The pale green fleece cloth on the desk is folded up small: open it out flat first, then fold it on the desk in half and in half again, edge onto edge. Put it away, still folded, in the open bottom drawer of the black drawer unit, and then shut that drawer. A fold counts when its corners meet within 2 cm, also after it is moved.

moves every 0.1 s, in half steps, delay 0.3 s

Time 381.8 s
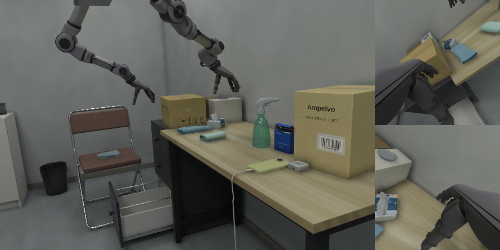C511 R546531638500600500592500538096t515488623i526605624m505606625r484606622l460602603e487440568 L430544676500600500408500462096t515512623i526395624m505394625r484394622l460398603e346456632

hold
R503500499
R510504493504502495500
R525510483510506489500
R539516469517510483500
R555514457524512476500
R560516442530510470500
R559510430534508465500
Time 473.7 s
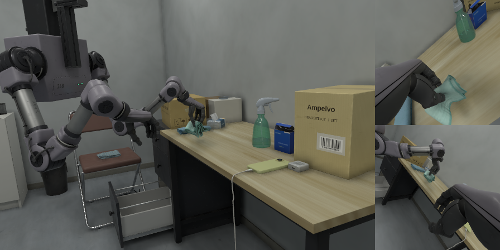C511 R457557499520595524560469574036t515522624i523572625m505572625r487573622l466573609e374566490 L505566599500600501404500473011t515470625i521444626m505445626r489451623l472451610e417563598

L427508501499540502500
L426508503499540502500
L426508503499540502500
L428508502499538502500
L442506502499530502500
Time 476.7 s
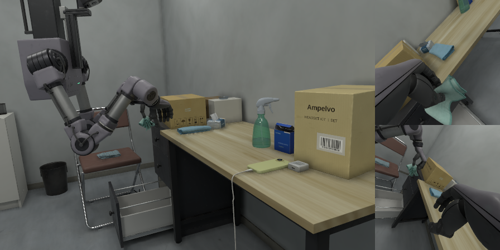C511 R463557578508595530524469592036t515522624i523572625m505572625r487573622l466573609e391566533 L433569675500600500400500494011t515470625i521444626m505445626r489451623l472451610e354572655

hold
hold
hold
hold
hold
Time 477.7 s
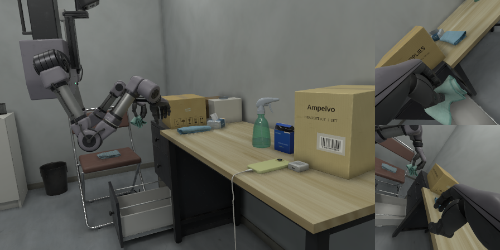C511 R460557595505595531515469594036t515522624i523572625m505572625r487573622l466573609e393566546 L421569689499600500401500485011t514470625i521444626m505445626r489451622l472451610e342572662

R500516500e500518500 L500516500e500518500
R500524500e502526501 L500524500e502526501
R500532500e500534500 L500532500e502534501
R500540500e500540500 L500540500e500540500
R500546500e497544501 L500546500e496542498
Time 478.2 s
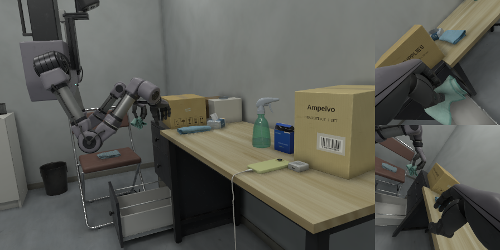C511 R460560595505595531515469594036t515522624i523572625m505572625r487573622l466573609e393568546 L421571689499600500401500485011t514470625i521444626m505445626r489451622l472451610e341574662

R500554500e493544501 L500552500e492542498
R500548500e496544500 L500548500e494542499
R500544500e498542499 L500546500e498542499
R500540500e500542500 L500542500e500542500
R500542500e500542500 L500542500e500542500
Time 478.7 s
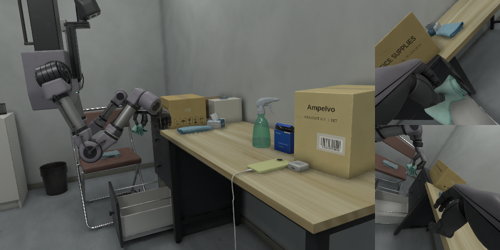C511 R460572595505595531515469594036t515522624i523572625m505572625r487573622l466573609e392578546 L421583689499600500401499485011t514470625i521444626m505445626r489451622l472451610e341584662

R500542500e500542500 L498542499e500542500
R500540500e502542501 L500540500e502542501
R500542500e500542500 L500542500e502544501
R500544500e500542500 L500542500e500542500
R500542500e500542500 L500542500e500542500
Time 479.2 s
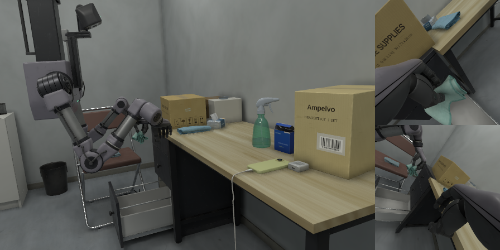C511 R460583595505595531515469594036t515522624i523572625m505572625r487573622l466573609e392589546 L421595689499600500401500485011t514470625i521444626m505445626r489451622l472451610e340595662

R500540500e502542501 L500540500e502542501
R500542500e500542500 L500542500e500542500
R500544500e500542500 L500542500e500542500
R500540500e500542500 L500540500e502542501
R500542500e500542500 L500542500e500542500
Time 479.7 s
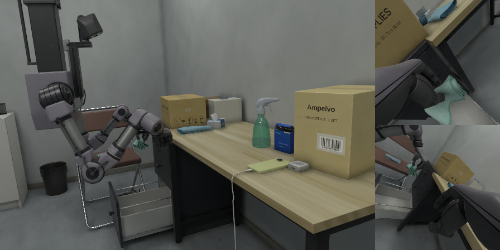C511 R460594595505595531515469594036t515522624i523572625m505572625r487573622l466573609e392601546 L421606689500600500401500485011t514470625i521444626m505445626r489451622l472451610e340607662

R500540500e500542500 L500542500e500542500
R500544500e500544500 L500544500e498544499
R500542500e502542501 L500542500e502544501
R500542500e500542500 L500540500e502542501
R500542500e500542500 L500542500e500542500
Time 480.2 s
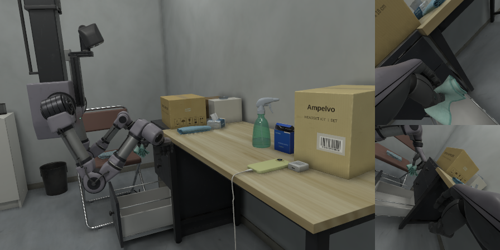C511 R460605595505595531515469594036t515522624i523572625m505572625r487573622l466573609e392612546 L421617689500600500401500485011t514470625i521444626m505445626r489451622l472451610e340618662

R500540500e500542500 L500542500e500542500
R500542500e500542500 L500544500e500542500
R500542500e500542500 L500542500e502542501
R500540500e500542500 L500540500e502542501
R500540500e500542500 L500540500e502542501
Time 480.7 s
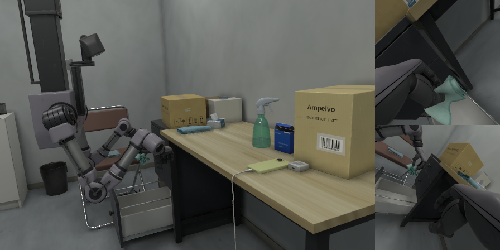C511 R460617595505595531515469594036t515522624i523572625m505572625r487573622l466573609e392623546 L421628689500600500401500485011t514470625i521444626m505445626r489451622l472451610e340629662

R500544500e500544500 L500542500e500542500
R500544500e500542500 L500542500e500542500
R500538500e502540501 L500538500e503542499
R500532500e506540501 L500532500e508542502
R500522500e506532501 L500522500e510534502
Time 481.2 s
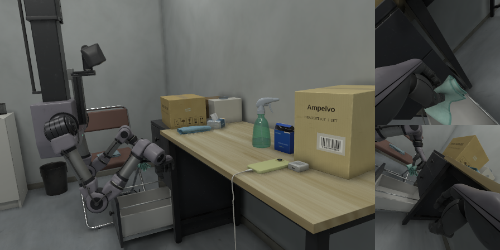C511 R460628595505595531515469594036t515522624i523572625m505572625r487573622l466573609e392635545 L421639689499600500401500485011t514470625i521444626m505445626r489451622l472451610e340641662

R500514500e503520499 L502514501e505520503
R500508500
R500504500 L500504500
hold
hold
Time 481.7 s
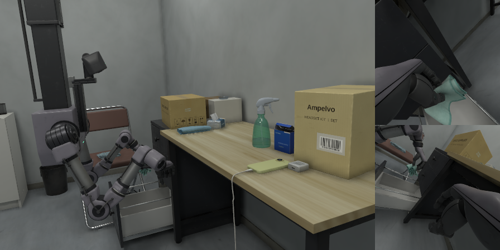C511 R460634595505595531515469594036t515522624i523572625m505572625r487573622l466573609e393643546 L421646689500600500401500484011t514470625i521444626m505445626r489451622l472451610e342650662

hold
hold
L499504502
L495522511500504500500
L491544520500506500500
L484568534500510500500
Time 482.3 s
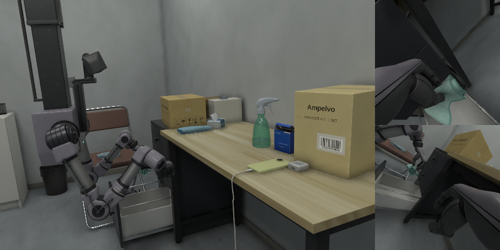C511 R460634595505595531515469594036t515522624i523572625m505572625r487573622l466573609e393644545 L421646689500600500401500485011t514470625i521444626m505445626r489451622l472451610e342650662

L481584542500514500500
L480592548498514499500
L481592546499514497500
L482592543499514497500
L484594539501514498500
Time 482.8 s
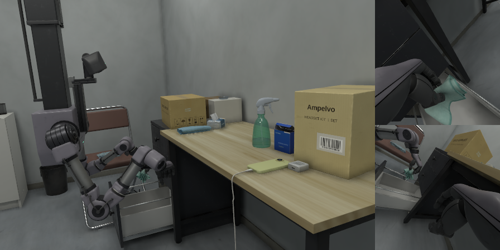C511 R460635595505595531515469594036t515522624i523572625m505572625r487573622l466573609e393644545 L418662696499600500400499493011t515470625i521444626m505445626r489451622l472451610e325647678

L485596537501516498500
L487596532499514497500
L490600526500510500500
L493602521
L496600509
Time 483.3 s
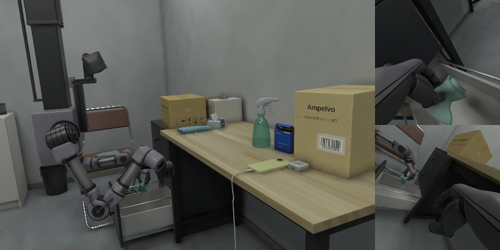C511 R460635595505595531515469594036t515522624i523572625m505572625r487573622l466573609e393644545 L413686707500600500400500507010t516470625i521444626m505445626r489451622l472451610e310639692

L497602505
L499602502
L500602500
L500598500
L500588500
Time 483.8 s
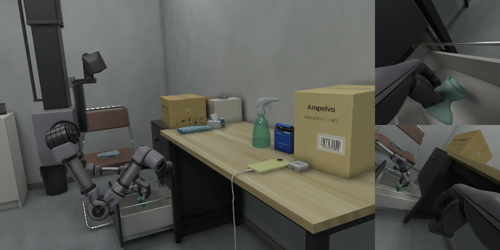C511 R460635595505595531515469594036t515522624i523572625m505572625r487573622l466573609e393644546 L412713711500600500400500510010t516470625i521444626m505445626r489451622l472451610e315642687

L500572500
L500554500
L500538500
L500526500t501482495
L498518499t500486496i500506498m500503498r500497500l499496500
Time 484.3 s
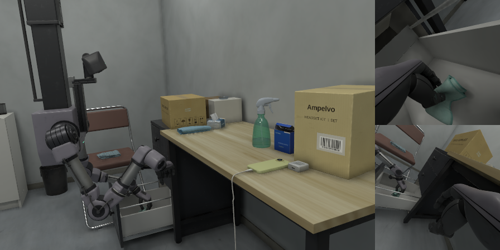C511 R460635595505595531515469594036t515522624i523572625m505572625r487573622l466573609e393644546 L412736711500600500400500510010t516470625i521444626m505445626r489451622l472451610e327646681

L500512500t500490498i500502499m500500499r499494500l498493500
L500510500t499497499i500495499m500494499r499488499l498489500
L500508500t499494499i500499499m500497499r499492499l499493500
L499510502t499497499i500497499m500495499r499492499l499495499
L499510502t499496499m500498499r500497500l499496500
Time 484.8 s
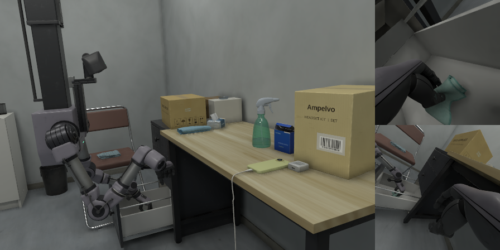C511 R460635595505595531515469594036t515522624i523572625m505572625r487573622l466573609e393644546 L412742711500600500400500510012t516470625i521442626m505443626r489447622l471447610e332647681

L500508500t500501499i500496499m500495499r500495500l499493500
L500508500t500499499i500499499m500498499r500499500l499496500
L500510500t500503499i500496499m500496500r500496500l499495500
L500510500m500499501
L500510500t500507500i501493500m500496501r499494500l499494500
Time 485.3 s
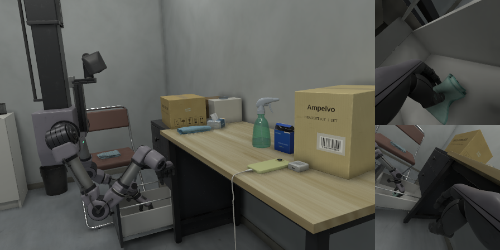C511 R460635595505595531515469594036t515522624i523572625m505572625r487573622l466573609e393644545 L411745711500600500400500510019t515469624i522436625m505435625r488437621l469437609e334647681

L500508500t500505500i500497500m500498500r500497500l499497500
L500510500t500506501i500496501m500495500r499494500l499495500
L500510500t500503501i500499501m500498500r500497500
L502508501t500505500i500496500m500495500r499494500l499495500
L500508500t500507500i501494500m500493500r499493500l498493500
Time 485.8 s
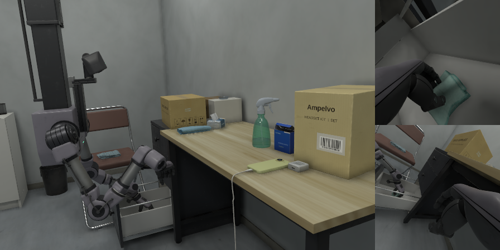C511 R460635595505595531515469594036t515522624i523572625m505572625r487573622l466573609e393644545 L411747711500600500400500510030t515475624i523430625m505431625r487432621l467431609e336647681

L500510500t500510500i501491500m500490500r499490500l498490500
L498510499t500509500i501492500m500491500r499492500l498492500
hold
L500502500
hold
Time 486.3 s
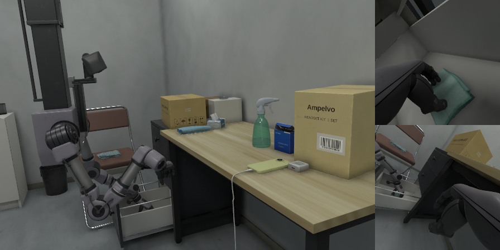C511 R460635595505595531515469594036t515522624i523572625m505572625r487573622l466573609e393644545 L411750711500600500400500510048t515485624i523421625m505421625r486421621l465420609e339647681

hold
hold
L500490500
L500480500
L496472498
L494464495
